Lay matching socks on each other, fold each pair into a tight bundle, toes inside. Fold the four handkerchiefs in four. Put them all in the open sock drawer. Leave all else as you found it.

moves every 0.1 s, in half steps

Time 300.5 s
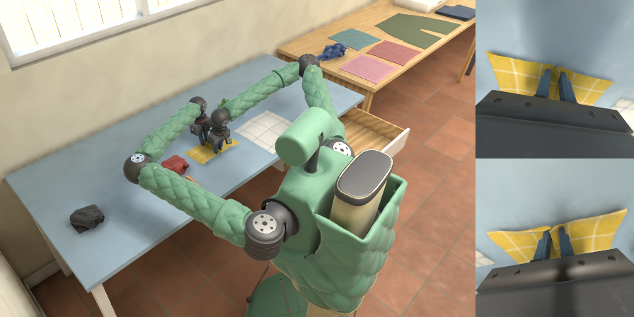C541 R470799615490599509432500427018e581712671 L453799630510599491568500573018e405738516

hold
R500504497500500500494 L500506497500500500494
R500504497500500500494 L500506497500500500494
hold
R502506499
hold
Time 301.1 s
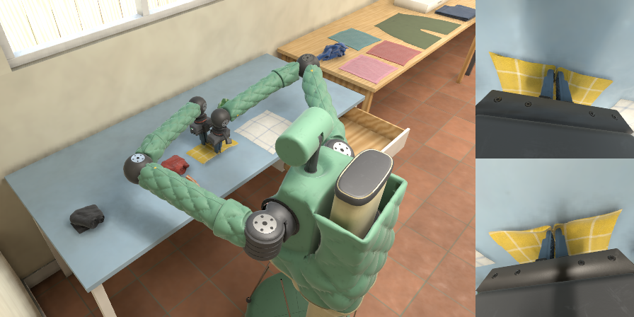C541 R470799615490599509432500427005e581712671 L453799630510599490568500573007e405738516

hold
R500504497
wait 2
R502506499
L502504499
R502504499
L500506497
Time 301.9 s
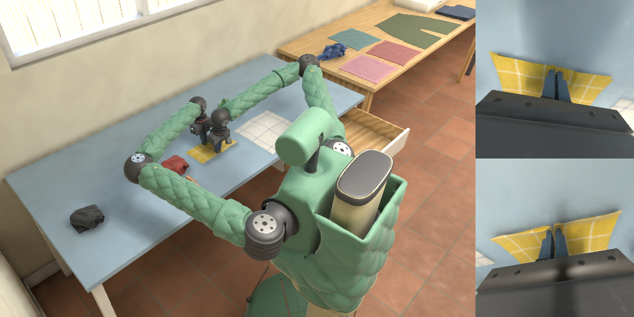C541 R470799615490599509432500427005e581712671 L453799630510599490568500573004e405738516

hold
hold
hold
R500506497
hold
hold
hold
R503504497
hold
hold
R500506497
L500504497
hold
R500504497 L500506497
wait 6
R502506499
hold
hold
R502504496
hold
hold
R500506497
hold
L500504497
R502504499
L500506497
hold
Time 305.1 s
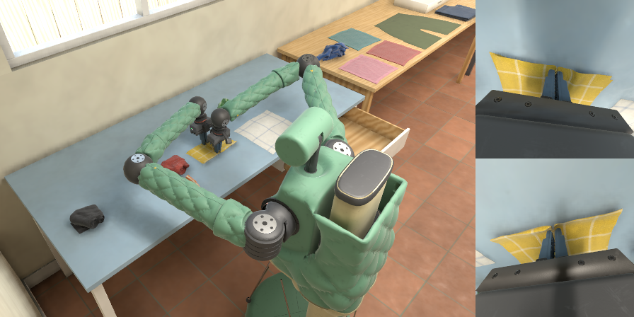C541 R470799615489599509432500427004e581713671 L453799630510599490568500573003e405738516

R502506496
hold
hold
R500504497
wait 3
R502506496
hold
hold
R500494497 L502494499
R500482497 L502482499
R500464497 L502464499
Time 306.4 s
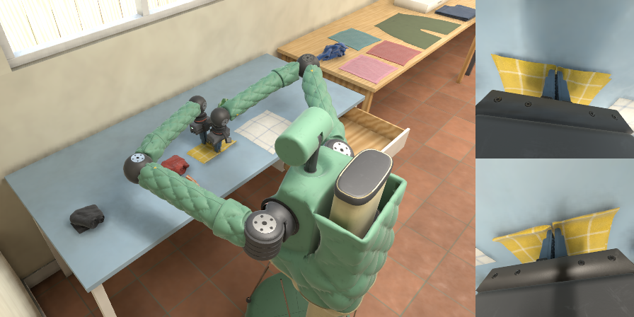C541 R470798615490599509432500427003e581712671 L453798630510599490568500573003e405738516

R502448496500500500495 L503446497
R502440496 L502438496
R502442496e502478493 L502442496e507478505
R499444496 L500446497502502499500e505478503
R501444494 L502442496e505478503
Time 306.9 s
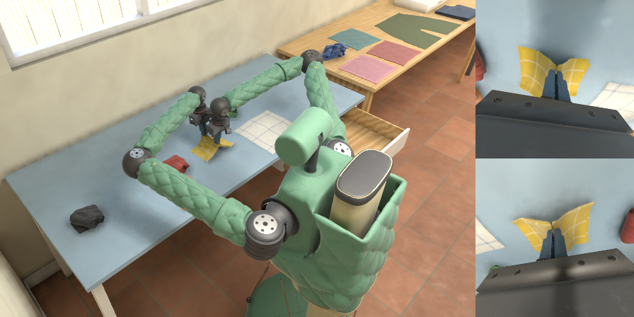C541 R470783614490599509432500427003e584706670 L453783630511599491568499573003e406731515

R501444492 L501442492500500500500e505480503
R502444490 L502444490e505482503
R505448483 L503448485e503484500
R506452475500502500500 L506452475500502500500e498484491
R507462461500504500500 L508464462
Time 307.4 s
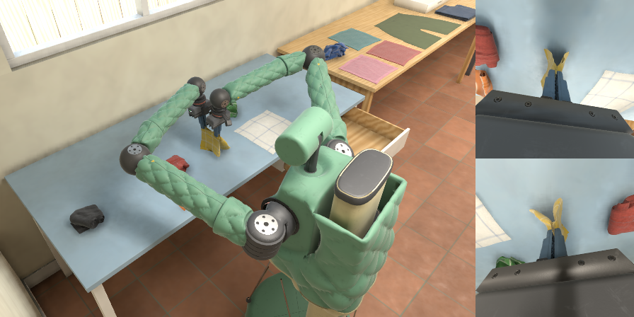C541 R471771611490599509431500427003e585700668 L454771626510599490569500573003e405723513

R505472452 L508472455500504500500
R506480447502502499500 L507480451
R506486447499502498500 L507484448500504500500
R506488447499504498500 L507488445
R504490445 L506490447500502500500
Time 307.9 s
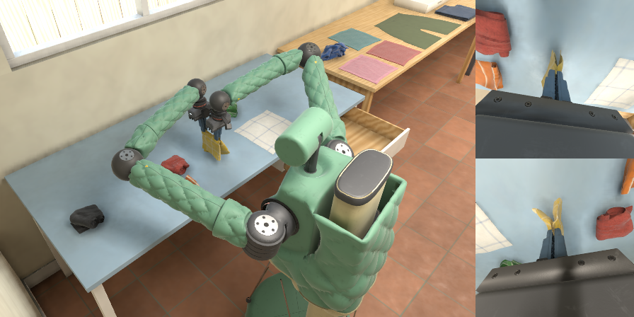C541 R472767599491599509430500429003e579695665 L456767614510599490571500571003e401722504

R502494442500502500500e462484487 L503494446500502500500e482504465
R500498443 L500496446e483504463
R498498443 L499498444e483508463
R495498443 L496498444e482510458
R493500444 L492500445e483512460
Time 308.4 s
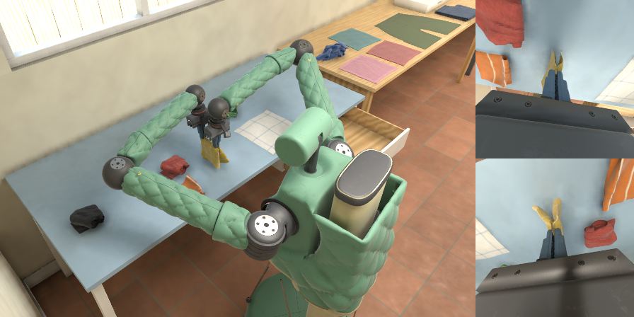C541 R471766584491599510429500430003e570690661 L455767600510599491571500570003e396721492

R493500447 L491500448e483508457
R493500457 L493500457
R494500467 L494500467
R498500481 L498500481
L499498493
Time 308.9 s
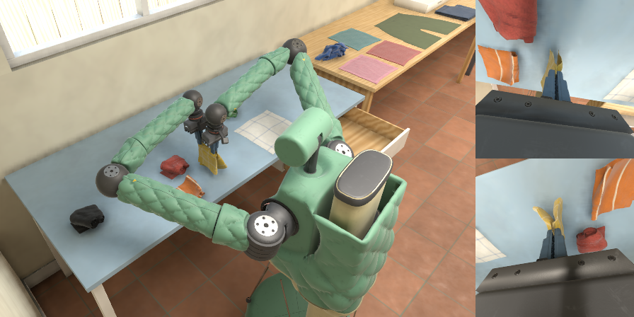C541 R470767575491599510429500430003e561687658 L454767591510599490571500570003e393722484

hold
hold
hold
hold
hold
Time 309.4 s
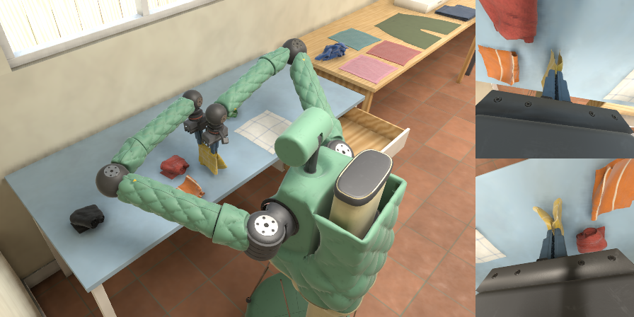C541 R470767575491599509429500429003e561687658 L454767591510599490571500570003e393722484

hold
hold
hold
R505502503 L505502503
R512506508 L512506508
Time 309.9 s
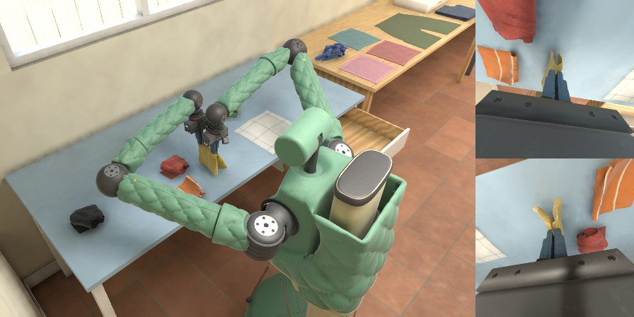C541 R470768576491599510429500429003e562688658 L454768592510599490571500570003e393722484

R520512515 L519512518
R525516521 L525516521
R527518524498500501500 L527518524498500501500
R527516524498500504500e539526520 L527516524497500503500
R527514524497502505500e545526520 L527514524497500505500e516502546
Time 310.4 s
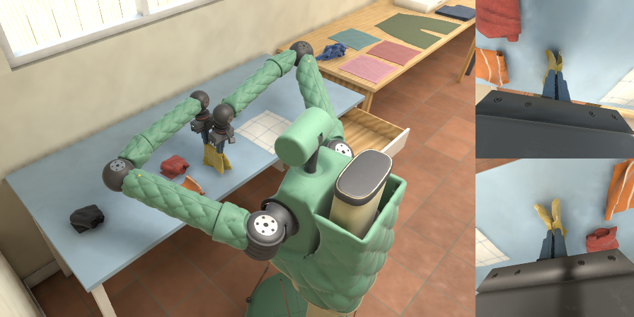C541 R476772582489599508429498429003e570692662 L460772598509599489571501570003e396724492

R528514521495502507500e547532524 L526514523495500507500e519498546
R526514523494500505500e549538525 L526512523495500507500e520500548
R526514523494500505500e552540523 L526514523495500507500e520504551
R526516523492500506500e557544523 L526516523493500508500e524502552
R525516521490500510500e566546524 L525516521492500509500
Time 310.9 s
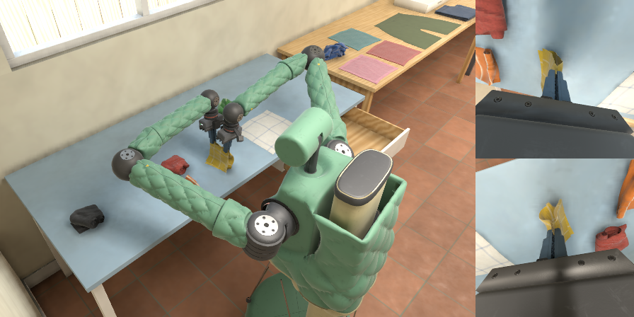C541 R483776588484599503429491430003e585700667 L466776604503599484571509570003e401722504

R525516521489500512500 L525516521490500510500
R525516521490500510500 L525514521489500512500
R525516521490500510500 L523516522489500512500
R523516520489500512500 L525516521489500512500
R523516520489500512500 L523514520489500512500e538496557
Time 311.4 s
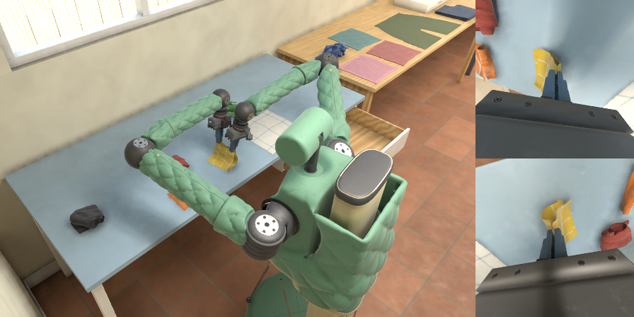C541 R489782595473596493431475432003e603712671 L474782611493596473569524568003e409720518

R523514520487500513500 L523514520487502513500e546474558
R523514520486500514500 L522514521487500513500e554458557
R523514520486500514500 L525514521488500514500e557466562
R522516521486500514500 L525514521488500514500e559472560
R522516521486500514500 L523516520486500514500e567466561
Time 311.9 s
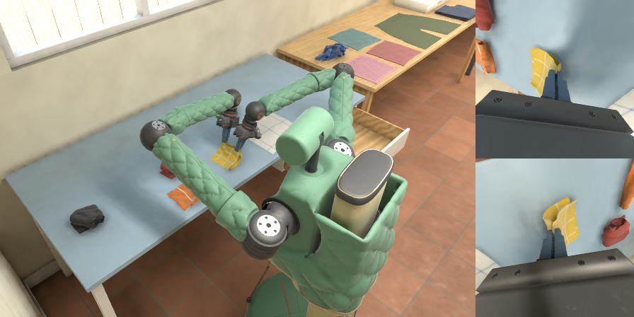C541 R495786601462590481435459436003e623724671 L480786617481591462565540564003e422711531

R522516521486500514500 L522516521486500514500e569476563
R523514520487500513500 L522514521487500513500e569482560
R522516518487500513500 L521516519487500513500e573480559
R522516518486500514500 L522516518488500514500e572492560
R523516520486500514500 L523516520487502516500e566512560
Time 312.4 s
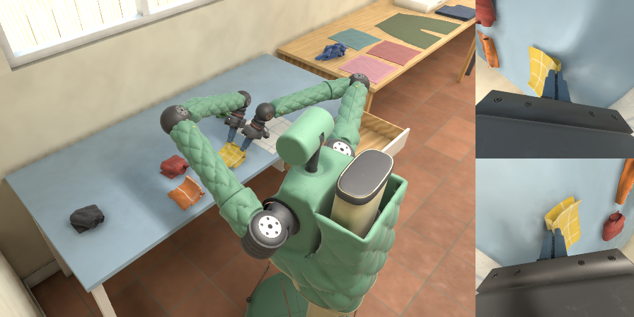C541 R501791607451582471441444442003e643736667 L485791622471582451559556558003e439703544

R522516521486500514500 L522516521486502514500e562526558
R522518521486500514500 L522516521487500513500e561530556
R521516519487500513500 L523516520489500512500
R517512515490500510500 L520512515490500510500
R513508510493500508500 L513508510492500509500
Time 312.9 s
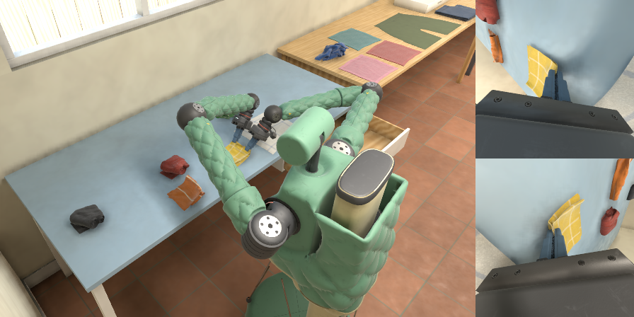C541 R506795612443573463447433448003e659744660 L491795627463574443553567552003e453707555

R508502504497500505500 L505502503497500505500
hold
hold
hold
R497492493500500500518 L496492495500500500517
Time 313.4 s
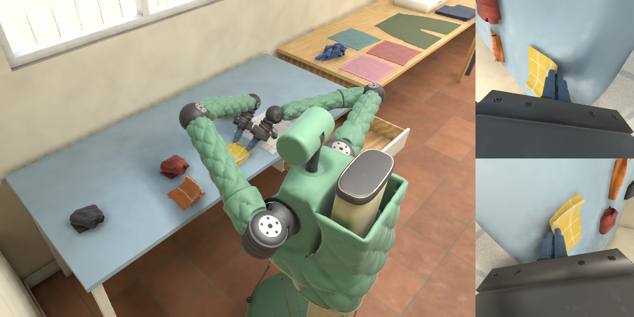C541 R507796613441571462449431449003e662745659 L491796628461572442552569551003e455708557

R494488489 L494490492
L494490492
R498494494 L499494496
R506490498 L508490507
R513482500 L517482517e529508520
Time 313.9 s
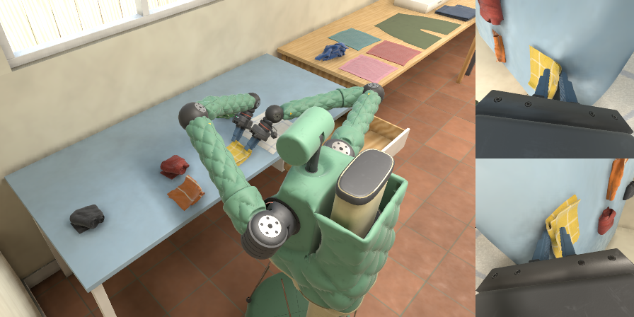C541 R507794612441571462449431449021e661745659 L491794629461572442552569551020e454708557

R524468511499500498500 L518468522e533500519
R533458525501500494503 L514458520506498501504
R536454535503500485500 L505456516517496499500
R533458535504502479500 L498460510527494496500
R519474521503502485500 L494476502520494496500
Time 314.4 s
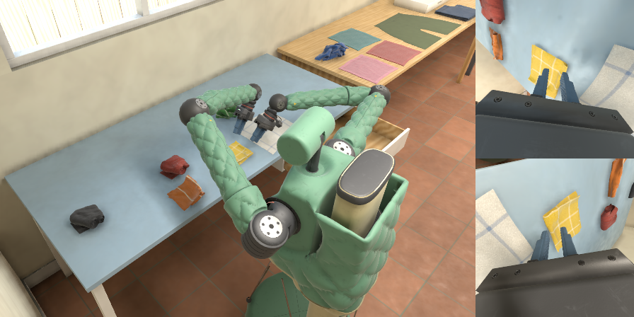C541 R514785618447576463443436449024e667745656 L493786633463577449551563559024e455702555

hold
L502498499
R502498499
hold
hold
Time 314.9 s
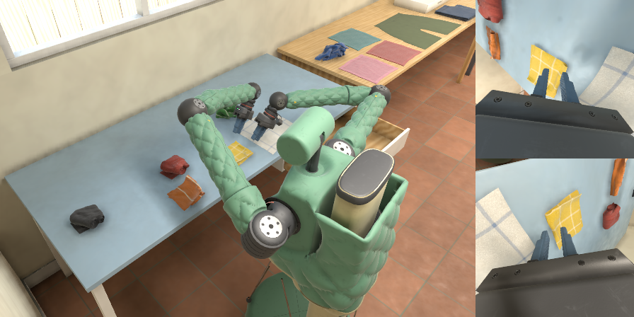C541 R516784620449578463441438449024e668745655 L493785634464580451551561562024e454701554

hold
hold
R517482517501500489503 L497484503512498498503e498494494
R534466539504500479505 L492470506523494497505e485482481
R542460549505502478500 L489464506529492495500e476478473
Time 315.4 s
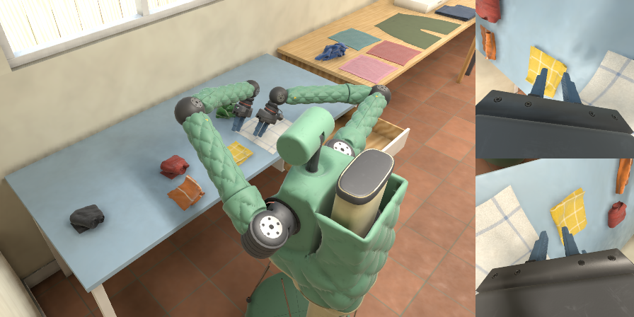C541 R520780625456583465436444448029e668745655 L492781635467585458550553569029e452698551

R544466552504504476500 L493470503529492495500e473486476
R544476552504508476500 L498478504526488497500
R540484550504514479500 L501484504523480497500
R537490550504524479500 L507490502520474496500
R536492551504530479503 L510492500517468496503
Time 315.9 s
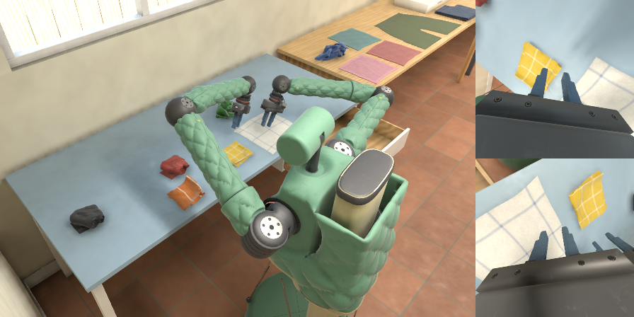C541 R530776638469591472420459457029e671745653 L492778636475593473539535585029e445694544

R536492551503532482500 L513492500516466497500e496502498
R538494554503534482504 L516492500516466497500e499500498
R542492556503534482500 L521492501517468496500
R541494557503534482500 L522494502517468496500
R540494555503532482500 L521494504516466495500e501500502
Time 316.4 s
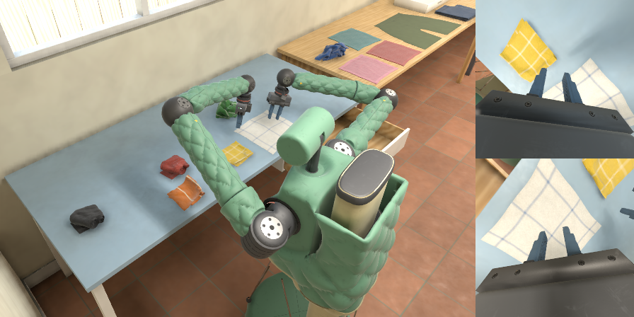C541 R539775651476595481406472479033e675747650 L496777637484597480515523596032e443692541

R537496552503532482500 L524494504515466496500
R535494549503532482500 L525494503516466497500
R532494543503532482500 L524496501516468497503
R527494540503534482500 L522496502517466496500
R522498534505534483500 L522496502515466496500e505498503
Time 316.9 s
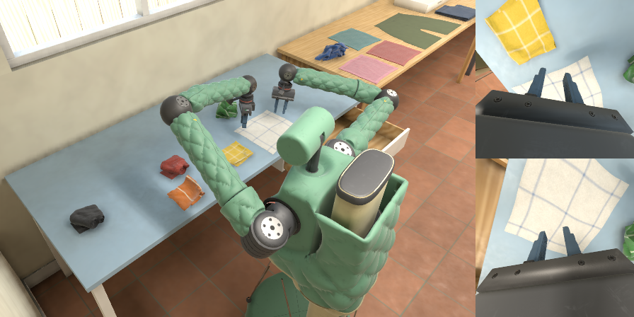C541 R549775665488599489401489510033e676748649 L502776639492599491483507598035e442689539

R519498531504534486500 L527496501510466497500e515496509
R519498531505536491500 L530498502507464497500e518498513
R517500530505536493500 L532500502506464495500e518500516
R515502529505536493500 L532500502505464496500
R510504525505536491500 L534500501506464498500
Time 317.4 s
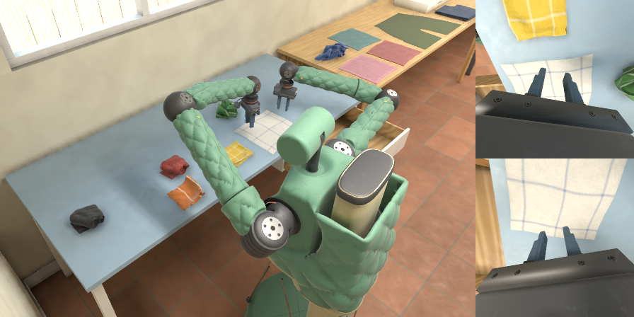C541 R553776673494600495409496541033e677748649 L510777640497600495452503588035e445685539

R509506524505536491500 L536502500506464498500
R505506519505534493500 L536504500506464495500e524498517
R505506516505534493500 L536506500505464496500
R503506510503530495500 L531502501505470496500
R501504504502522496500 L523500500504480499500
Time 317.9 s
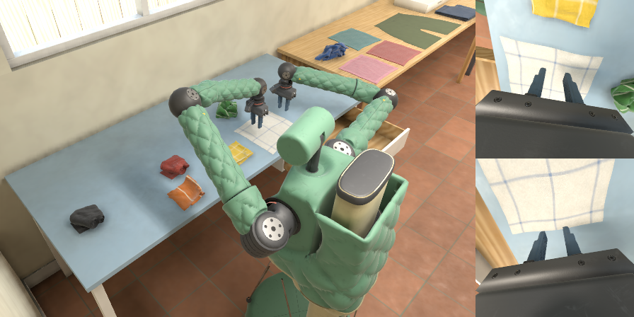C541 R555779678499600499425500566033e675747650 L519778640500600500429500570035e450682541

L512500498
R499496498502504499500 L506498498500496500500
hold
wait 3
R499496496
hold
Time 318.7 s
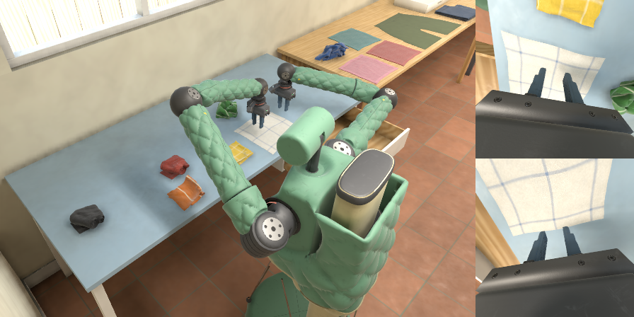C541 R554779678500600500427500568033e675747651 L520779640500600500427500568035e451681541

hold
hold
R500506497 L500508497
R502516496 L499518496
R501532494 L499532496e502526519
R502540493 L497540497e504528520
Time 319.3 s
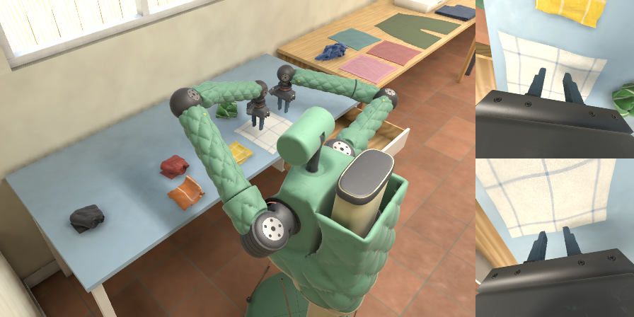C541 R554781678500600500427500568033e675747650 L520781640500600500427500568035e451683542

R502546493 L499546496500502500500e502532522
R502546493 L499548496e502534522
R501546494500502500500 L499546496e502534522
R501544494 L497544497e502534522
R500536497 L499536498e502530519
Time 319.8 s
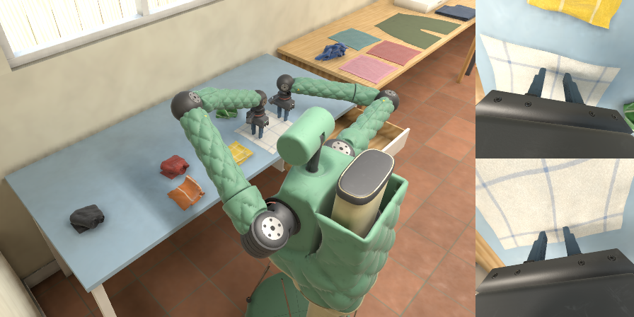C541 R555795677500600500427500569033e677749649 L519795640500600500427501569035e451689546

R500524497 L500524497
R500510497 L500512497
hold
hold
hold
hold
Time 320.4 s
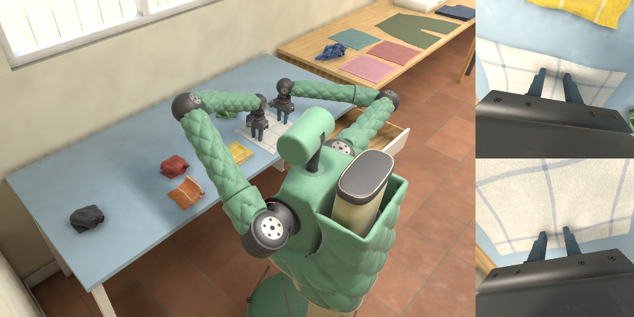C541 R554799677500600500427500569033e677749649 L519799640500600500427500569035e451691547

R500500497 L500500497
R500502497 L500502497
R500502497 L500502497
R500502497 L500502497502500499497
R500504497 L500504497
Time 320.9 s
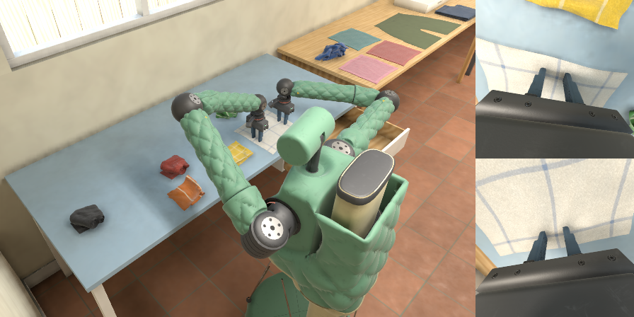C541 R554800677500600500427500569033e677749649 L519800640501600500427500569033e451691547

L500504497500500500500
hold
R502502499500500500496 L502502499500500500496
hold
hold
hold
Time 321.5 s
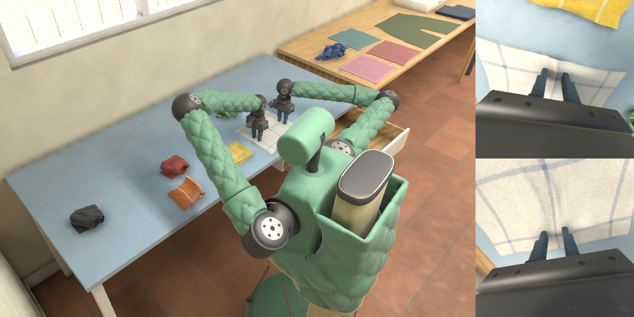C541 R555800677500600500427500569029e677749649 L519800640500600500427500569028e451691547

R500502497500500500494 L500502497500500500495
hold
R500502497500500500495 L502502496500500500494
hold
R500502497500500500495 L500502497500500500495
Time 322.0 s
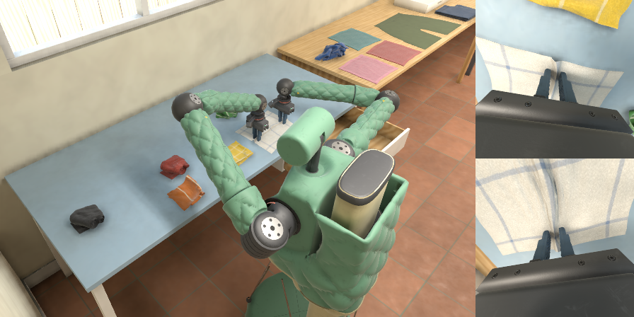C541 R555800677500600500427500569018e677749649 L519800640500600500427500569018e451691547

hold
R500502497500500500493 L500502497500500500494
R500502497500500500493 L500502497502502499494
R499502498500500500495 L500502497502502499495
L500502497500500500500
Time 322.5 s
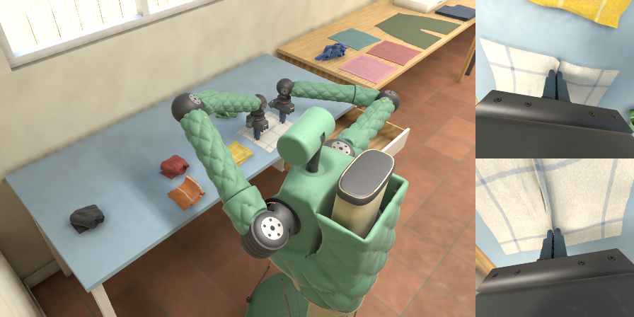C541 R555800677500600500427500569002e677749649 L519800640500600501428500569002e450691547

hold
hold
R500502497
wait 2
R500488497 L502488496
R500470497 L502472496
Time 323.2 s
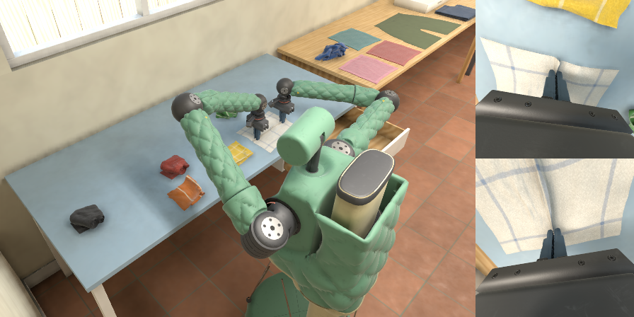C541 R554799677500600500427500569002e677749649 L519799640500600500428500569002e451691547

R500446497 L500448497
R499428496 L500430497e504482492
R498424494 L500424497499500498500e507478492
R496424495 L499424498e507480492
R496426498 L496426498
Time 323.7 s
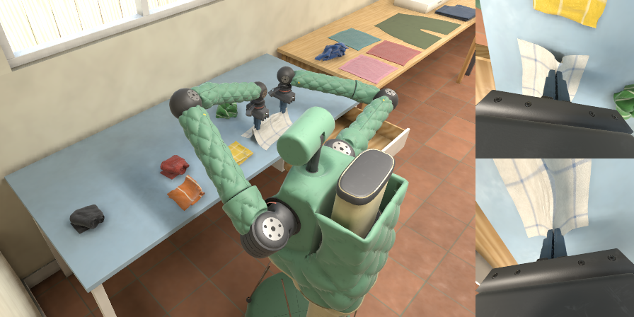C541 R554781677500600500427500569002e675747650 L519781640501600500427501569002e450684542

R496428498 L495428497
R492426496 L492426496e502482490
R485426494 L485426494e503480487
R471438490 L470438491
R455450485 L452450488
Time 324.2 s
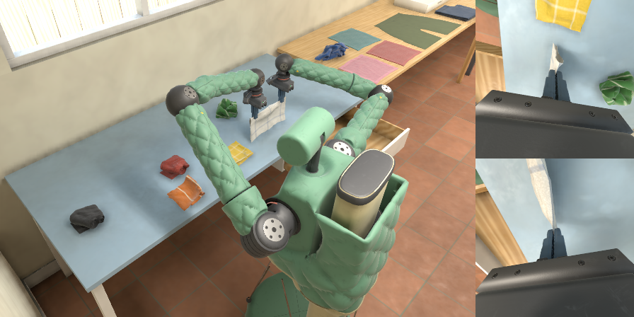C541 R549765676500600500427500569002e670744654 L514765639501600500428501569002e449677536

R441460481500502500500 L437462486
R437468482 L433470484500502500500e471502477
R438476481 L435478483
R438480481 L435480483
R432486480e437470527 L432486483
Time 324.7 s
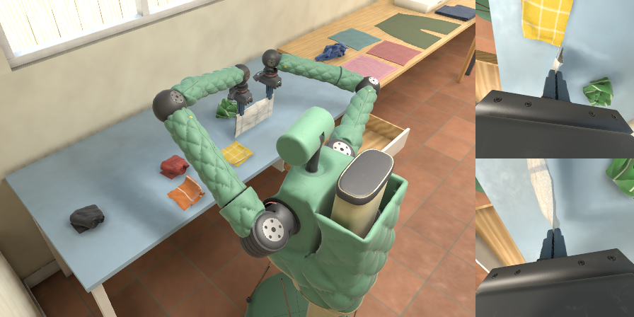C541 R533758672500600500428500569002e655738662 L497758636501600500428501570002e439676527

R431488481 L429490482
R431492481501502502500 L429494482501502502500e471514480
R431496481 L428496484e471516480
R434498481 L432496483e472516481
R431496481 L429498482e469520481
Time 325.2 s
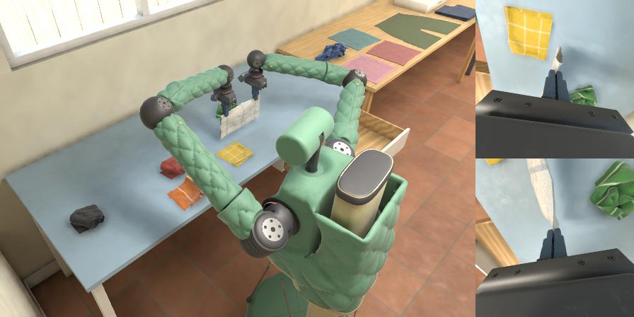C541 R515758668500600500429500570002e639731668 L479758633500600500429500570002e431677518

R429498482 L429500482e471520483
R429498482 L429498482e472522484
R431498484500502500500 L432496483e473520483
R429498482 L432498483e475522484
R431498484 L429500485500502500500e476524486
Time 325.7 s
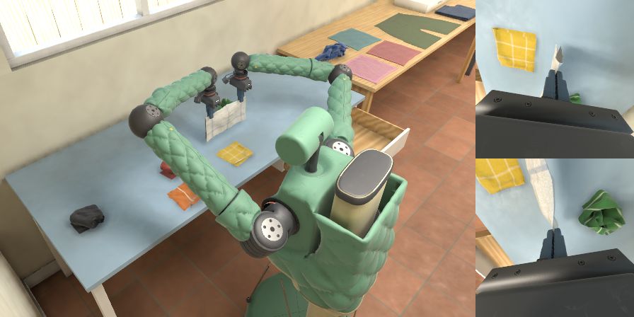C541 R498758665500600500429500571002e622726672 L462758629501600500429500570002e423679510

R429498485 L427500487e476526489
R429498488 L429500488e477526490
R428498491 L431498491e479524494
R429500495 L431500494e483526498
R430500500 L429500498e484530503
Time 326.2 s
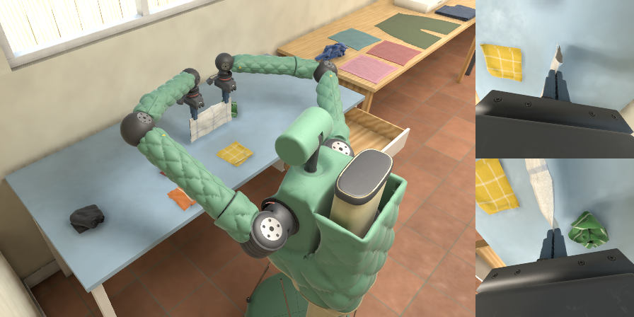C541 R478759663500600500429500571002e604723674 L442759627501600500429501571002e417683504

R430500505 L430502505e488532510
R430502512 L430504512e489534519
R431504517501502502500 L431506517e493536523
R431506517 L430506518e494538528
R433508518 L433508518e495540529
